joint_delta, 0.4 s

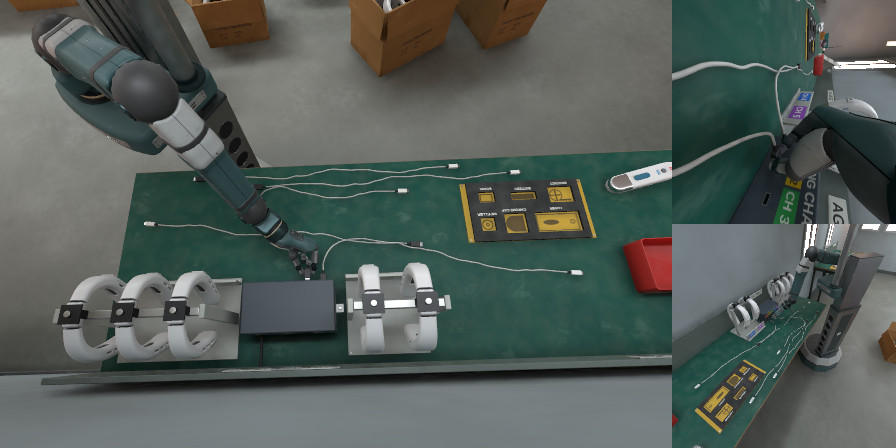R joints -85 69 98 -42 -57, 130 621 38, 54 43 -72, -61 79 2, 4, tips 16 34 124, 15 62 126, 7 45 63. Torso joints 716. Base. Camera 230 823 989, -26 -21 -94, -56 83 -3

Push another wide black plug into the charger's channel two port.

R504503489510488496t501510498i501489497m500499501
